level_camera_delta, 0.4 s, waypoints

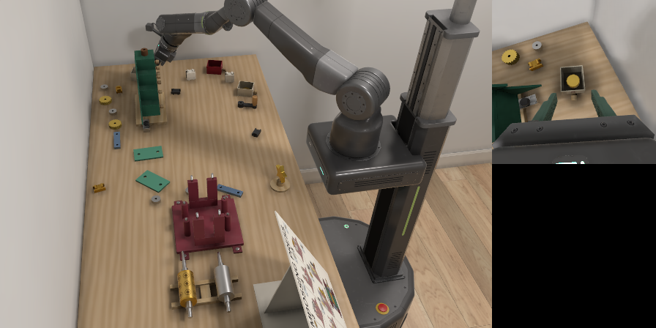R -340 1052 1697, -57 82 5, 8 0 100, 66. Base. Camera 1097, 1 67 74, 100 -2 0

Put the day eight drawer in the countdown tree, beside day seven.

R484522501 B500500500
